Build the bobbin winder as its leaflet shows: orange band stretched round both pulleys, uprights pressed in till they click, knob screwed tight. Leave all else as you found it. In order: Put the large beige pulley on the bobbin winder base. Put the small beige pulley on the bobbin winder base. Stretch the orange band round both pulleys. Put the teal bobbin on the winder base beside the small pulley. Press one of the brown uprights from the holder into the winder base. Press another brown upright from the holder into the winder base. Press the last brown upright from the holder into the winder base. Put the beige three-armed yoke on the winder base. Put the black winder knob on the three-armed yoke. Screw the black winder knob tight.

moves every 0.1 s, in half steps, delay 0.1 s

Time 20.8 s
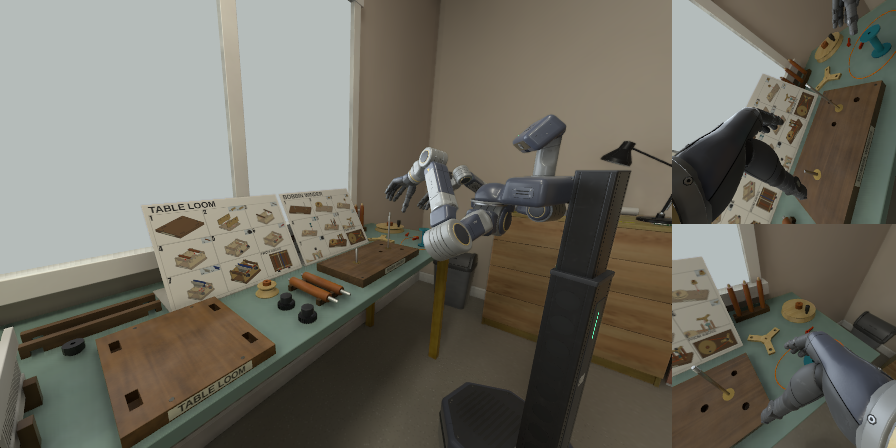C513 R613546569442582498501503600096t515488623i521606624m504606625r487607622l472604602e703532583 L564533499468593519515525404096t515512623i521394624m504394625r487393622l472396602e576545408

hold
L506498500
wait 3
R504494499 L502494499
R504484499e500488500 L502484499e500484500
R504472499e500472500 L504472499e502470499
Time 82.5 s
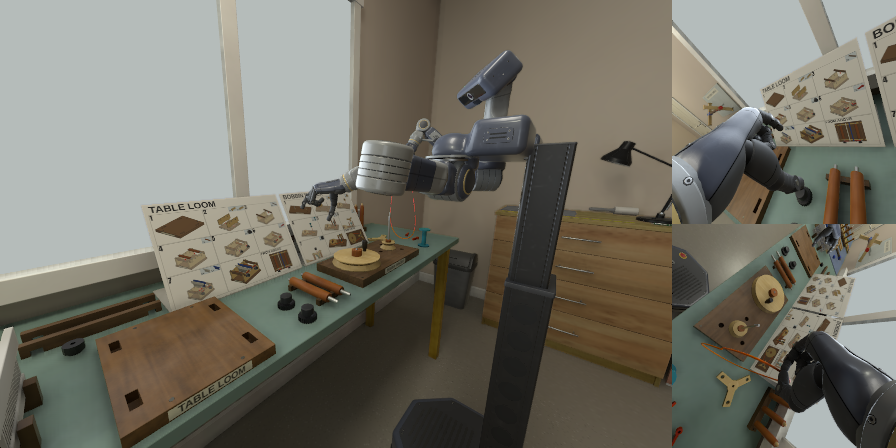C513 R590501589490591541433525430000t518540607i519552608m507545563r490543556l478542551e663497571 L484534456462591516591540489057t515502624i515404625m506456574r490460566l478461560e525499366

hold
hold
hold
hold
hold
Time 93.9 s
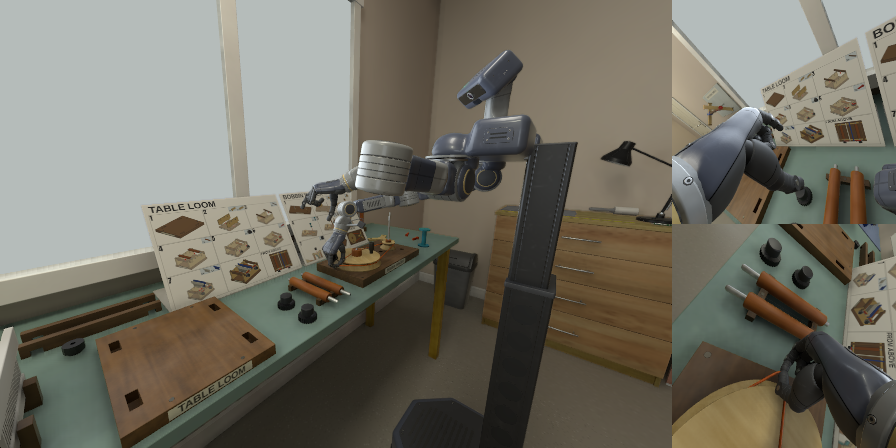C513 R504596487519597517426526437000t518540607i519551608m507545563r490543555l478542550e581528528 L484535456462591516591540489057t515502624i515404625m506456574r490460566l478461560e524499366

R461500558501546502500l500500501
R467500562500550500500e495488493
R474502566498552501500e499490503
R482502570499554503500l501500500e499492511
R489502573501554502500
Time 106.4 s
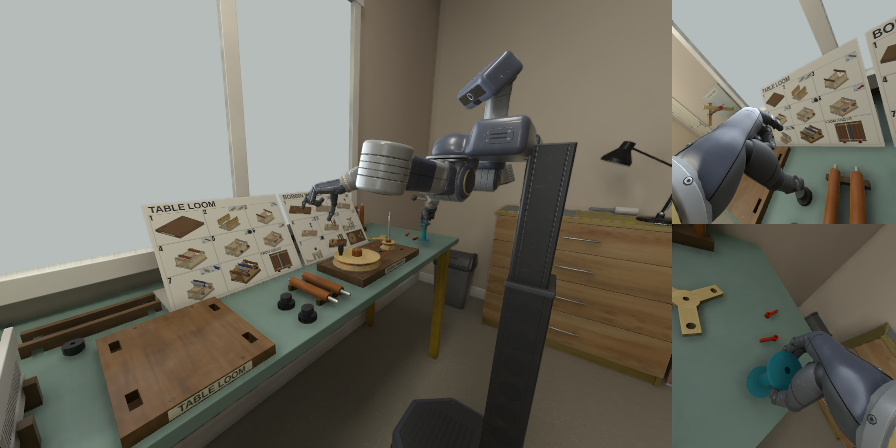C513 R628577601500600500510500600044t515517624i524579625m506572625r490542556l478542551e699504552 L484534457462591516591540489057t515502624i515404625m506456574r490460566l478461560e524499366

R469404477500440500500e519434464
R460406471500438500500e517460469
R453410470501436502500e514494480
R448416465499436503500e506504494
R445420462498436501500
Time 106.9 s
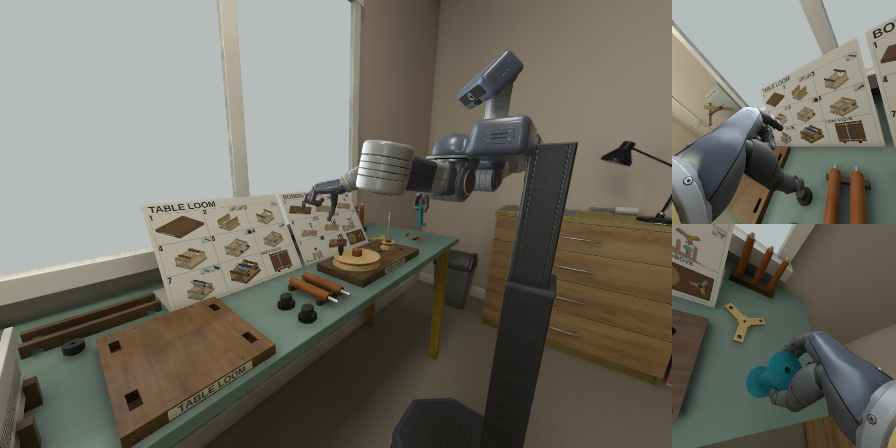C513 R618551595500600500455500589044t515517624i524579625m506572625r490542556l478542551e704491543 L484535456462591516591540489057t515502624i515404625m506456574r490460566l478461560e524499366

R439428458500436500500
R433436453500436500500
R427442449498436501500e459506546
R423450448498438501500e446504552
R420460447500438500500e433504557
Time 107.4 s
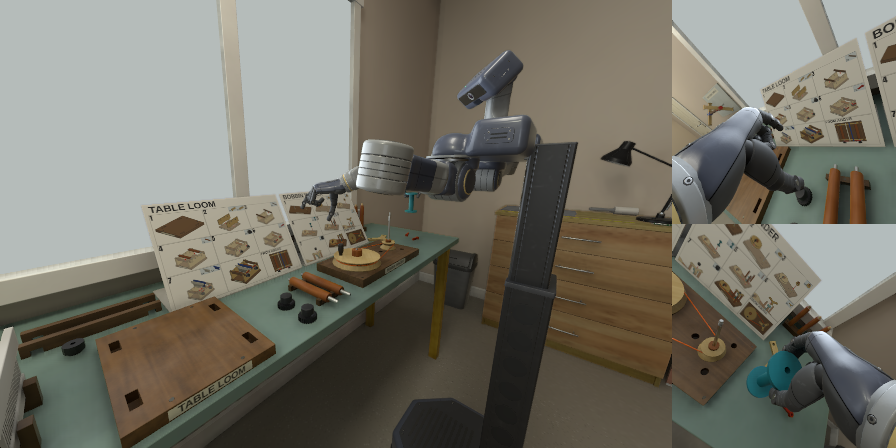C513 R600532583500600499411500547044t515517624i524579625m506572625r490542556l478542551e698492550 L484534456462591516591540489057t515502624i515404625m506456574r490460566l478461560e524499366

R419470443500438500500e425510558
R417480442500438500500e416514557
R419494443501440502500e412520552
R428506451501446502500e417522541
R449516463500460500500e431518528
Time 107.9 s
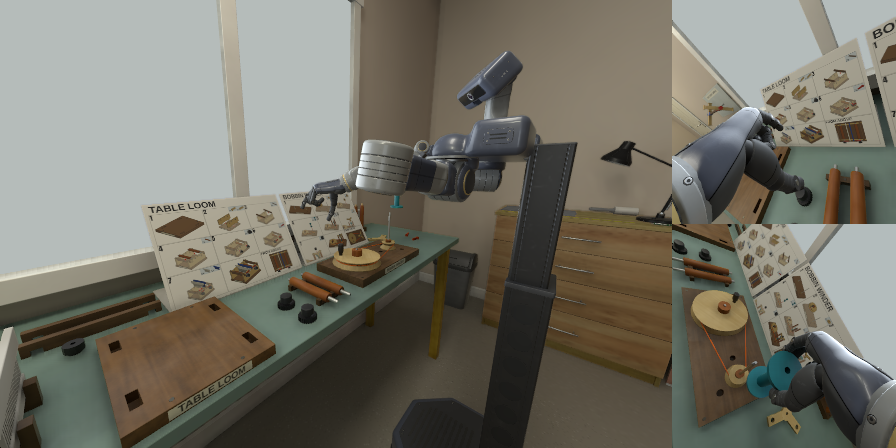C513 R577525568500600500401500488044t515517624i524579625m506572625r490542556l478542551e676495566 L484534456462591516591540489057t515502624i515404625m506456574r490460566l478461560e524499366

R471514476500474500500e455512516
R490506489
hold
hold
hold
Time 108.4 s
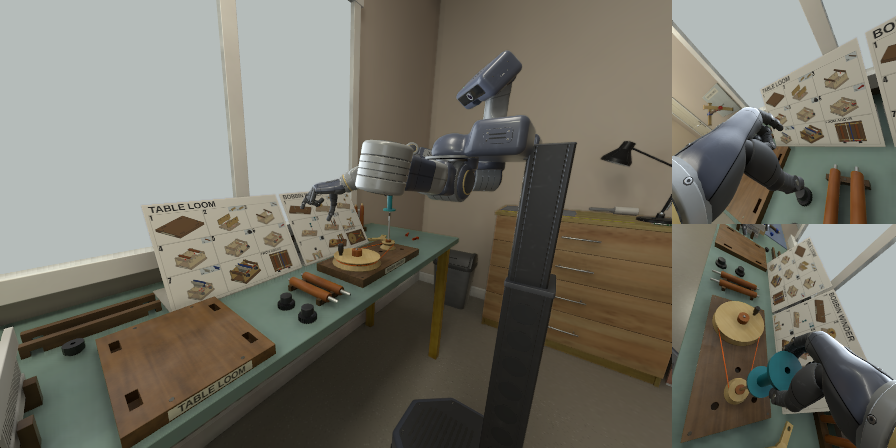C513 R569528562501600500405501467044t515517624i524579625m506572625r490542556l478542551e666497570 L484535456462591516591540489057t515502624i515404625m506456574r490460566l478461560e525499366

hold
R503508501498500501500
R505514502496500499500
R504514501
R504510499
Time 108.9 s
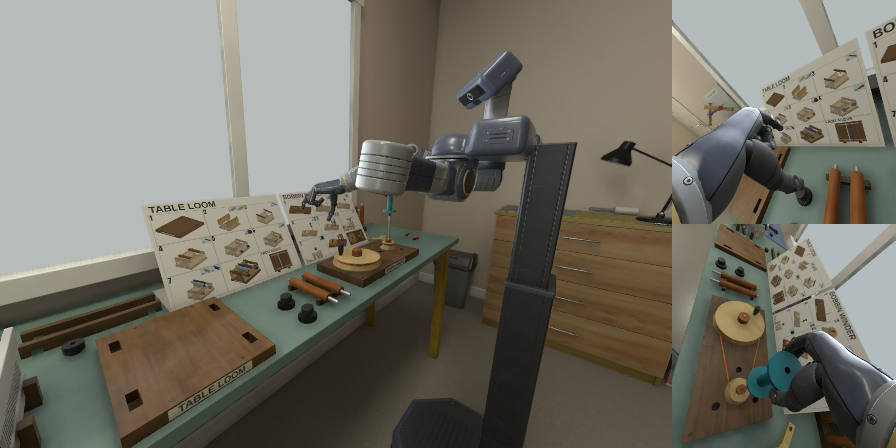C513 R569530563501600498405500468044t515517624i524579625m506572625r490542556l478542551e667499570 L484535456462591516591540489057t515502624i515404625m506456574r490460566l478461560e525499366

R504508499
R502508499
R501504497
hold
hold
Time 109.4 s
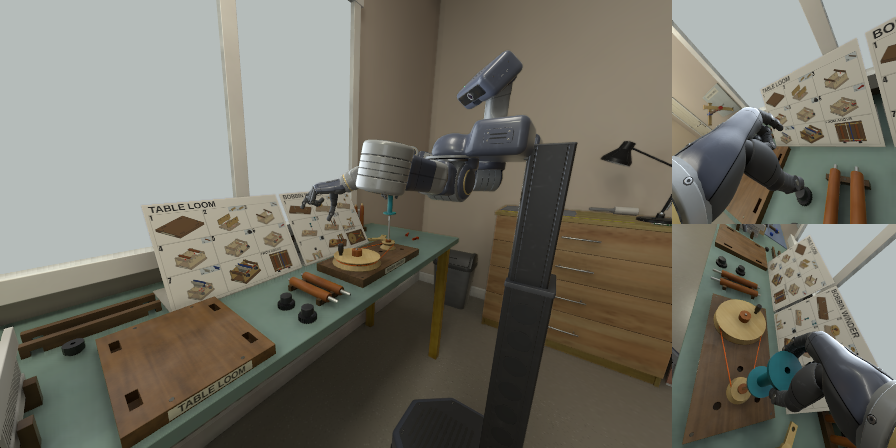C513 R569533563501600498405500468044t515517624i524579625m506572625r490542556l478542551e667501570 L484535456462591516591540489057t515502624i515404625m506456574r490460566l478461560e525499366

hold
R502518499
R502538499e504520501
R502550499e508520499
R502554499
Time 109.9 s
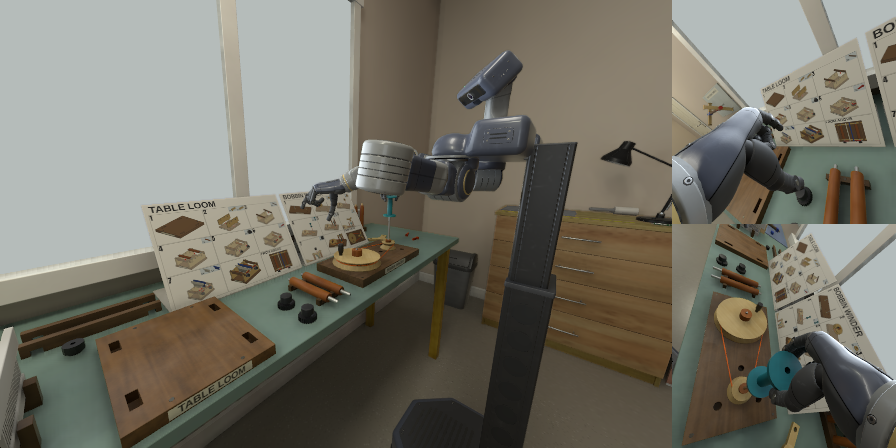C513 R569537563501600498405500468044t515517624i524579625m506572625r490542556l478542551e667503570 L484534456462591516591540489057t515502624i515404625m506456574r490460566l478461560e525499366

R502556499
R503554497
R503554497t502510499i500494499r500501500
R502556499e499528498
R502556499e501524497
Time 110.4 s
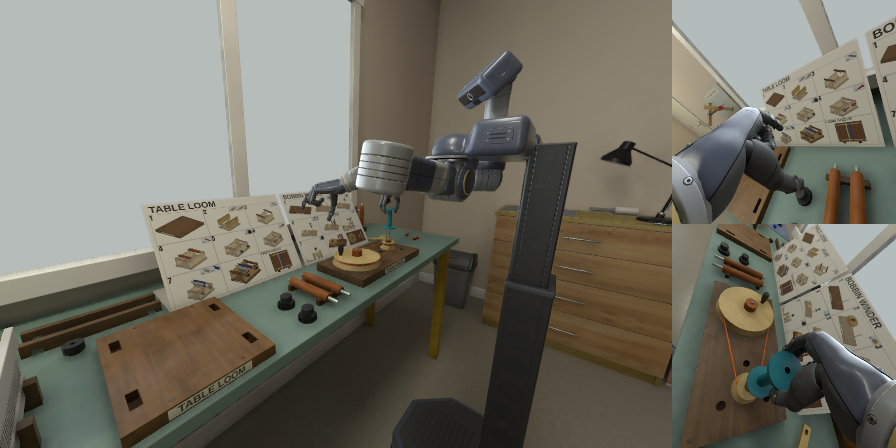C513 R569551563501600498405500468044t515517624i524579625m506572625r490542556l478542551e669512570 L484534456462591516591540489057t515502624i515404625m506456574r490460566l478461560e525499366

R502550499e501524497
R501538497e499520498
R501526497e497514499
R502518499
R502514499t499511499m500497500
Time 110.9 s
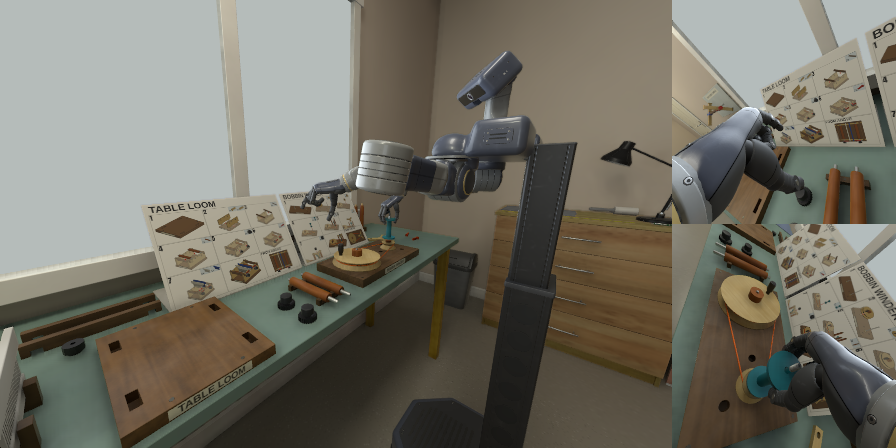C513 R569565563501600498405500468044t516517624i524578625m506571625r490543556l478542551e669517569 L484534456462591516591540489057t515502624i515404625m506456574r490460566l478461560e525499366

hold
hold
hold
Rt501508499i500496500
R501496497t500503500i500499500m500499500
Rt500499500i500501500m500501500
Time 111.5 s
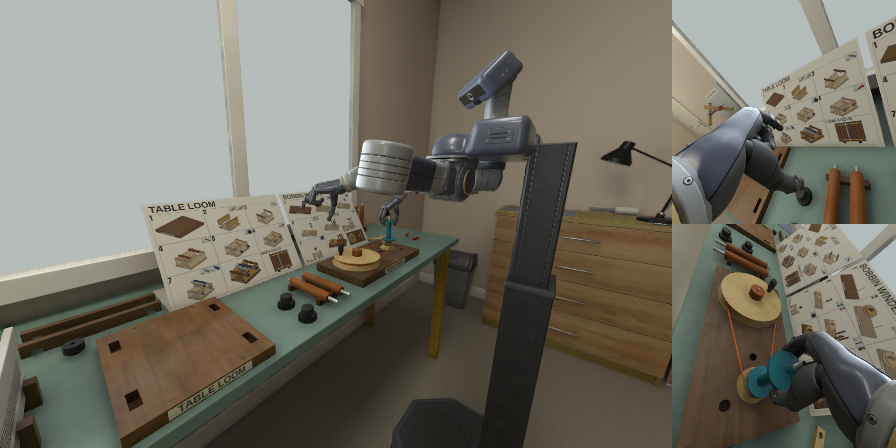C513 R569567563501600498405500468044t515517624i524578625m506572625r490543556l478542551e669518569 L484535456462591516591540489057t515502624i515404625m506456574r490460566l478461560e525499366

Rt500498500i500502500m500502500
R502498499t500497500i500503500m500503500
Rt500497500i500504500m500504500
Rt500488500i499512500m500516500r500498503l501498503
Rt500488500i499511500m500516500r500499503l500499503
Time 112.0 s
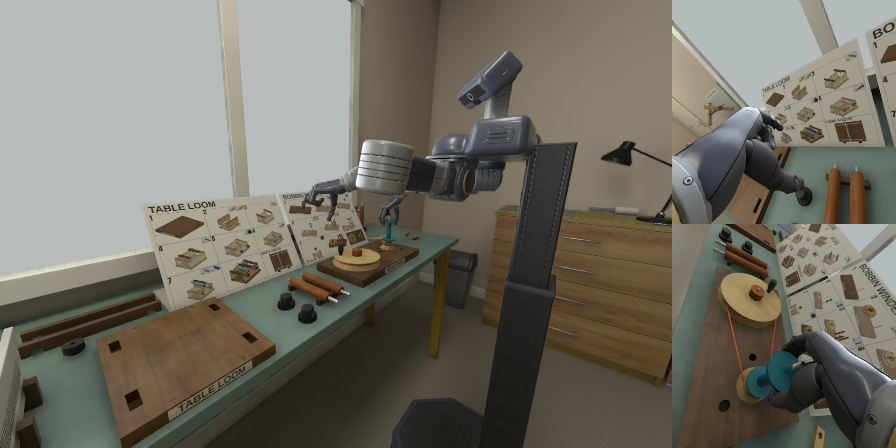C513 R569567563501600498405500468051t515513624i525582625m506575625r490543556l478542551e669518569 L484535456462591516591540489057t515502624i515404625m506456574r490460566l478461560e525499366

R502498499t500492500i499506500r500498507l500499504
R502486499r500500504l500499502
R502470499r500500504l501497504
R501456497r500500502l501499504
R501448497r500500502e493474505
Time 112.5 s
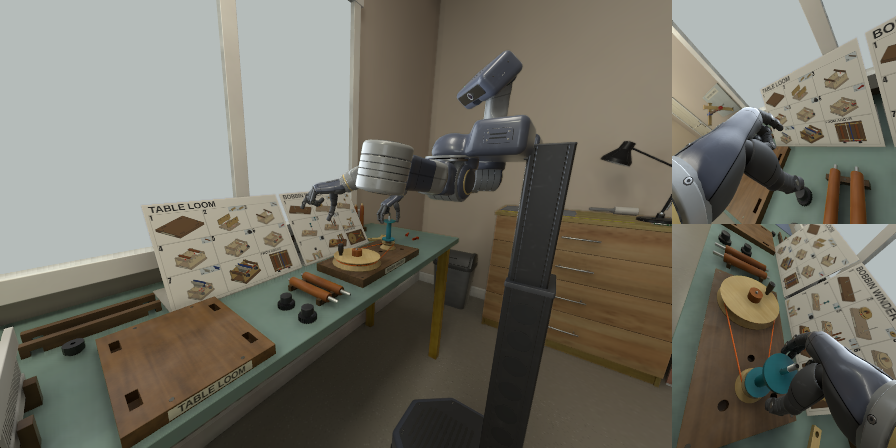C513 R569562563501600498405500468075t515502624i524591625m506591625r490541563l478539557e669517569 L484535456462591516591540489057t515502624i515404625m506456574r490460566l478461560e525499366

R502446499r500500502l500500502e493470505
R502448499l500500501e495470504
R500456500r500499501e497474503
R500468500r500499501
R502482499
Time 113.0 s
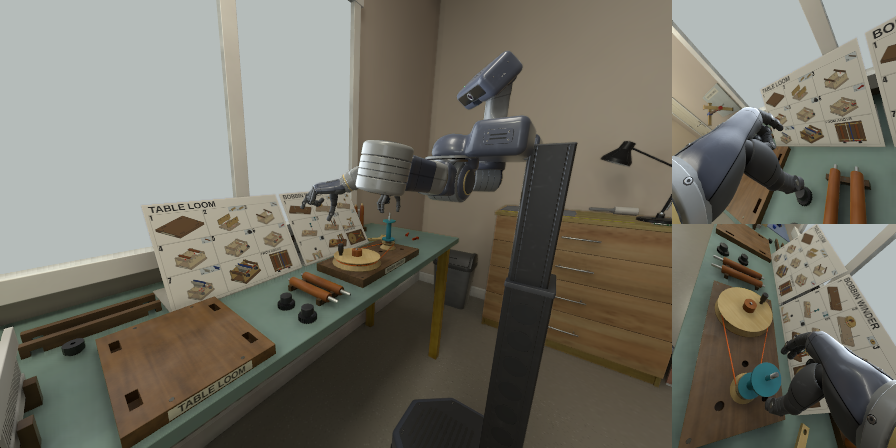C513 R569550563501600498405500468075t515502624i524591625m506591625r490541566l478539559e669509570 L484535456462591516591540489057t515502624i515404625m506456574r490460566l478461560e525499366

hold
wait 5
R504500499
hold
hold
hold
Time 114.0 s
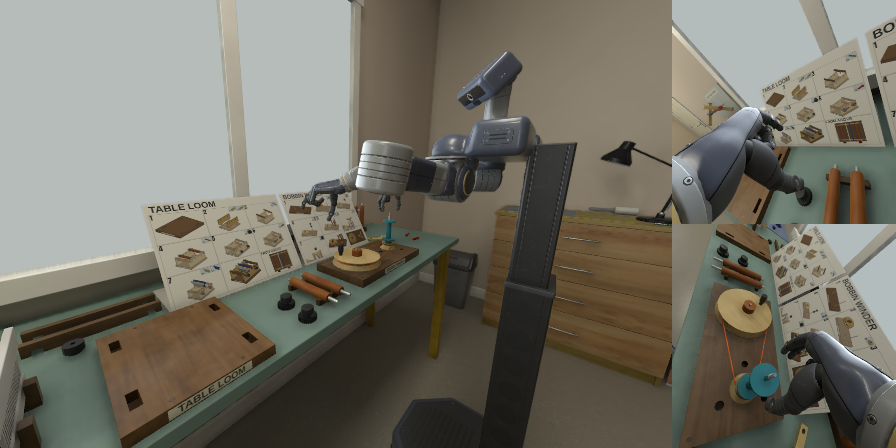C513 R569548563501600498405500468075t515502624i524591625m506591625r490540566l478539560e669508570 L484535456462591516591540489057t515502624i515404625m506456574r490460566l478461560e525499366

R502496499 L502496499
R502486499e498488501 L502486499e497488503
R501470497e498472501 L501472497e497472503
R501458497e498460501 L503458497e498460501
R501450497e496454501 L503448497e499454503
R502444499e496452501 L502444499e498450505
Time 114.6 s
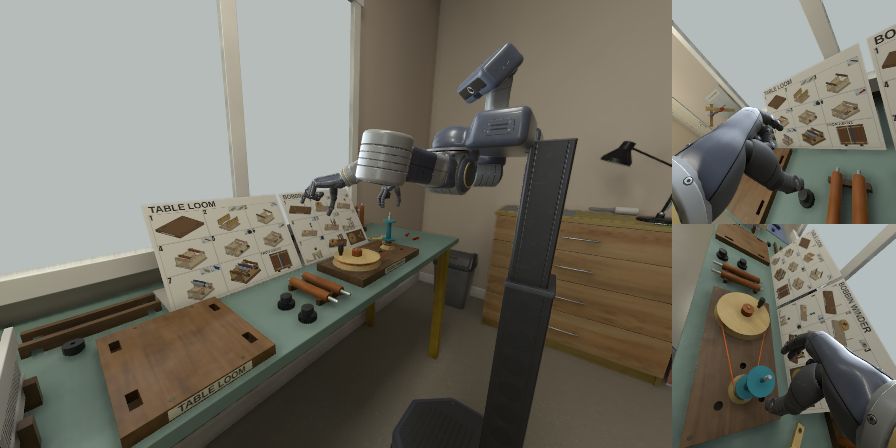C513 R569542563501600498405500468075t515502624i524591625m506591625r490540566l478539560e669503570 L484529456462591516591540489057t515502624i515404625m506456574r490460566l478461560e525494366

R504448499e498454501 L502450499e497454503
R502456499e498458501 L502454499e499458503
R502464499e498464501 L501462497e498464501
R502462499e498462501 L501462497e498462501
R503458497e498458501 L504458499e497458503
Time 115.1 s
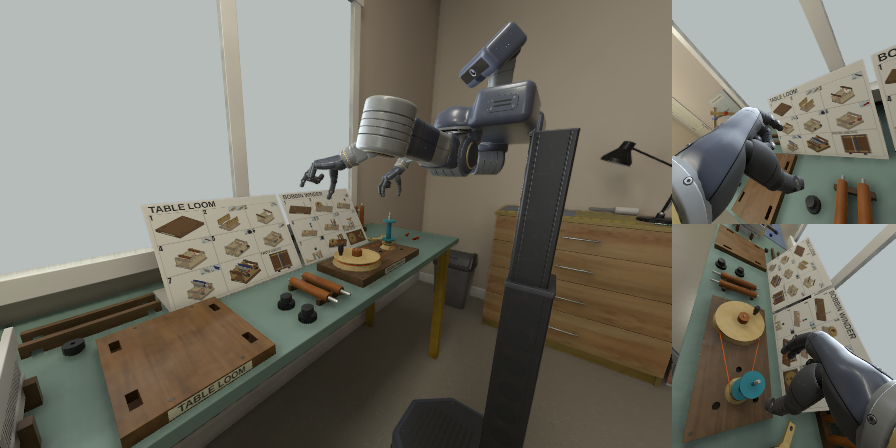C513 R569530563501600498405500468075t515502624i524591625m506591625r490540566l478539560e668490570 L484516456462591516591540489057t515502624i515404625m506456574r490460566l478461560e525481366

R503460497e498458501 L504460499e497458503
R502468499e500462500 L504468499e497462503
R502484499e498480501 L502482499
Re498496501
R502498499
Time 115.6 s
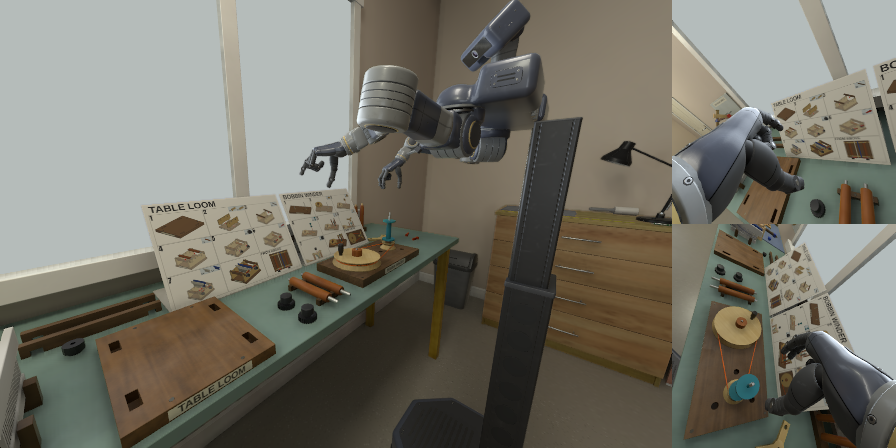C513 R569520563501600498405500468075t515502624i524591625m506591625r490540566l478539560e668480570 L485506456462591516591540489057t515502624i515404625m506456574r490460566l478461560e524471366

hold
hold
L503498497
B502497501
B506490502
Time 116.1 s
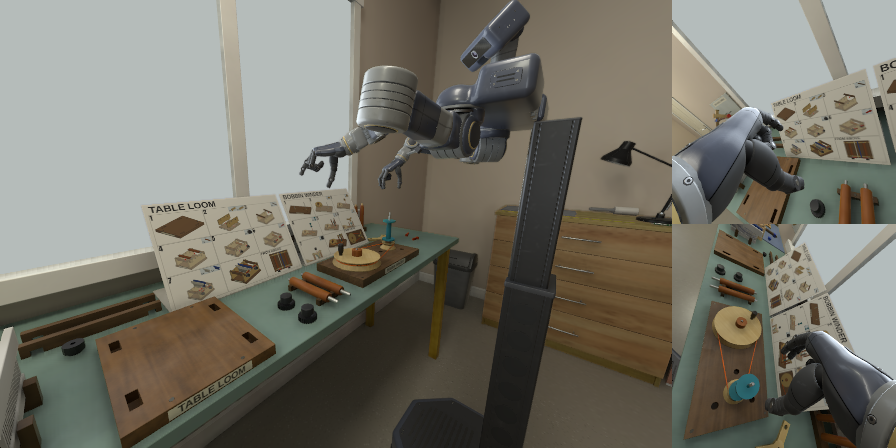C513 R569520563501600498405500468075t515502624i524591625m506591625r490540566l478539560e669480570 L484507456462591516591540489057t515502624i515404625m506456574r490460566l478461560e524472366

B512480503
B518470504
B523462505
B527455507
L504498505498500501500 B530450508
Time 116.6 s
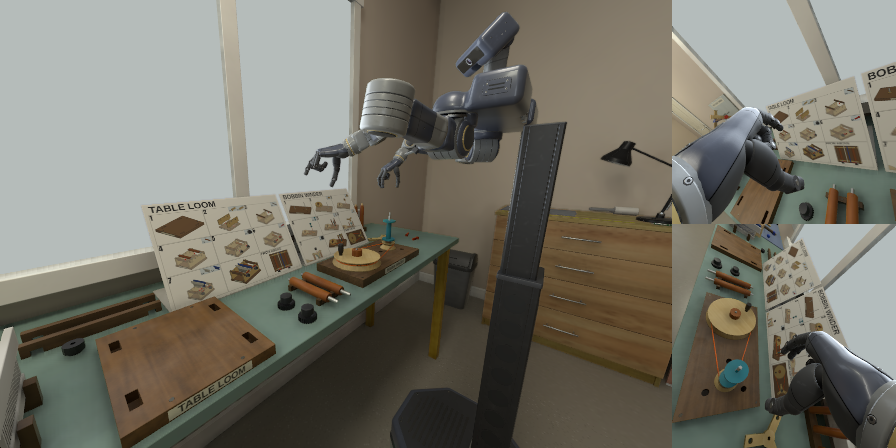C513 R570520579501600498406500466075t515502624i524591625m506591625r490540566l478539560e669481585 L487507471462591516591540490057t515502624i515404625m506456574r490460566l478461560e527472380

B532446508
B532445508
B532447508
B531449507
B528453507
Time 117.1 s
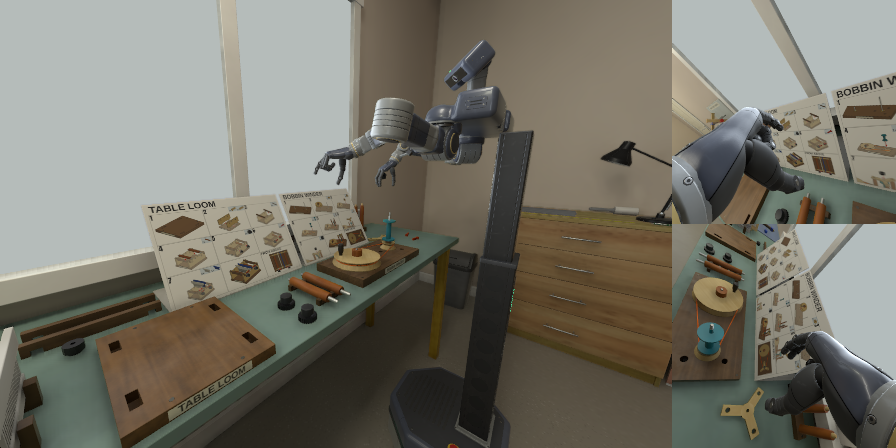C513 R572520613501600498407500463075t515502624i524591625m506591625r490540566l478539560e671480620 L492506502461591514591540493057t515502624i515404625m506456574r490460566l478461560e536472410

B525459506
B520466505
B515474504
B509484503
hold
